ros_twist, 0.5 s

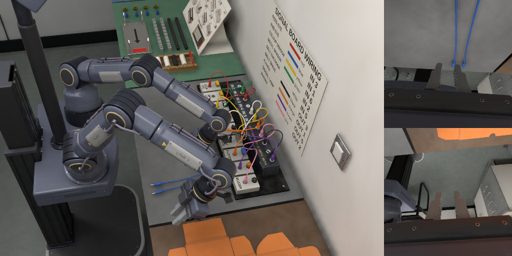R 328 -497 250, -57 0 -82, 1 -100 0, 22. L 427 -176 102, -52 0 -86, -1 -100 1, 22. Base. Camera 213 -1123 1328, 16 66 -73, 98 -21 3

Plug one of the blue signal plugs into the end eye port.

right_twist: {linear: {x: 0.000, y: 0.000, z: 0.000}, angular: {x: 0.00, y: 0.00, z: 0.00}}
right_gripper: {position: 0.022}
left_twist: {linear: {x: -0.094, y: -0.042, z: -0.055}, angular: {x: 0.03, y: 0.43, z: 0.03}}
left_gripper: {position: 0.022}
cmd_vel: {linear: {x: 0.000, y: 0.000}, angular: {z: 0.000}}
